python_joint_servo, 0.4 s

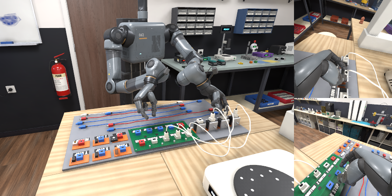R joints 8 13 -16 112 -28 -106 115, 534 -307 89, 49 0 -87, -12 -99 -7, 10, tips 17 28 123, 25 65 125, 6 44 75, -13 40 67. L joints 56 10 -60 68 14 -92 171, 695 -14 79, 66 -27 -70, -1 -94 34, 0, tips 13 -35 123, 24 -56 124, 6 -45 63, -14 -43 56. Torso joints 690. Base. Camera 1033 -676 444, -74 53 -41, 58 81 -1
right.servo_j([0.148, 0.221, -0.275, 1.955, -0.492, -1.849, 2.008])
right.gripper.move(0.010)
right.move_thumb(0.017, 0.028, 0.123)
right.move_index(0.025, 0.065, 0.125)
right.move_middle(0.006, 0.044, 0.075)
right.move_ring(-0.013, 0.040, 0.067)
left.servo_j([0.985, 0.169, -1.050, 1.191, 0.239, -1.613, 2.988])
left.gripper.move(0.000)
left.move_thumb(0.013, -0.035, 0.123)
left.move_index(0.024, -0.056, 0.124)
left.move_middle(0.006, -0.045, 0.063)
left.move_ring(-0.014, -0.043, 0.056)
torso.move(0.690)
base.move(0.000, 0.000, 0.000)

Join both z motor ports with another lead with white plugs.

right.servo_j([0.149, 0.280, -0.333, 2.013, -0.526, -1.922, 1.812])
right.move_thumb(0.016, 0.027, 0.123)
right.move_index(0.025, 0.065, 0.124)
left.servo_j([0.983, 0.169, -1.041, 1.208, 0.243, -1.635, 2.979])
left.move_thumb(0.014, -0.037, 0.122)
left.move_index(0.024, -0.053, 0.122)
left.move_ring(-0.013, -0.043, 0.056)
